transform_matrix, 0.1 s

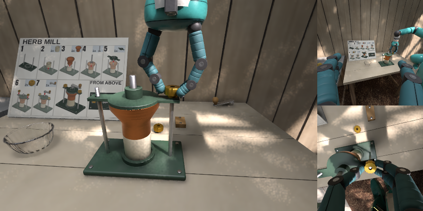R 396 -169 171, -1 0 -100, -62 -78 1, 22, tips 0 -21 146, 12 19 147, -12 17 147. L 247 440 376, 68 -72 -11, -73 -69 0, 126, tips 0 75 145, 12 -74 147, -12 -74 147. Base. Head -26 23. Camera 190 -41 234, 83 -41 -39, -44 -90 0
right matrix: 0.782 -0.623 -0.009 0.396 -0.623 -0.782 -0.001 -0.169 -0.007 0.007 -1.000 0.171; gripper: 0.022; thumb: 0.000 -0.021 0.146; index: 0.012 0.019 0.147; middle: -0.012 0.017 0.147
left matrix: 0.069 -0.727 0.683 0.247 -0.080 -0.686 -0.723 0.440 0.994 -0.004 -0.105 0.376; gripper: 0.126; thumb: 0.000 0.075 0.145; index: 0.012 -0.074 0.147; middle: -0.012 -0.074 0.147
base: 0.000 0.000 0.000
head: -0.457 0.398

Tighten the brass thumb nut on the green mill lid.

right matrix: 0.512 -0.859 -0.009 0.397 -0.859 -0.512 0.002 -0.169 -0.007 0.007 -1.000 0.171; gripper: 0.004; thumb: 0.000 0.003 0.135; index: 0.012 0.001 0.140; middle: -0.012 0.000 0.139
left matrix: 0.069 -0.727 0.683 0.247 -0.079 -0.686 -0.723 0.440 0.994 -0.004 -0.105 0.376
head: -0.455 0.398
